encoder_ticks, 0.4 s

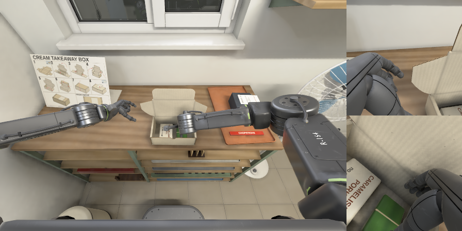R joints 76 25 -109 104 31 -72 100, 501 -40 834, 0 0 -100, 100 -2 0, 81, tips 12 -10 103, 17 89 104, 3 89 106, -11 90 102, -24 86 87. L joints 77 67 -102 116 33 -24 106, 520 178 932, 11 -66 -74, -99 -16 0, 48, tips 13 2 104, 12 -81 105, 5 -37 63, -8 -34 55, -18 -32 50. Torso joints 739. Base. Head 0 52. Camera 130 1 1402, 62 0 -78, 0 -100 0
2916,2337,808,3237,2403,1232,3181,81,12,-10,103,17,89,104,3,89,106,-11,90,102,-24,86,87,2921,2815,889,3364,2425,1776,3256,48,13,2,104,12,-81,105,5,-37,63,-8,-34,55,-18,-32,50,739,0,0,2048,2047,2634

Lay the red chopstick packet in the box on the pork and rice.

3048,2345,765,3359,2494,1186,3242,81,12,-11,104,17,89,105,3,89,106,-11,90,102,-24,87,86,2923,2815,888,3365,2427,1775,3255,48,13,3,104,12,-81,105,5,-37,63,-8,-34,55,-18,-32,49,738,0,0,2048,2047,2634
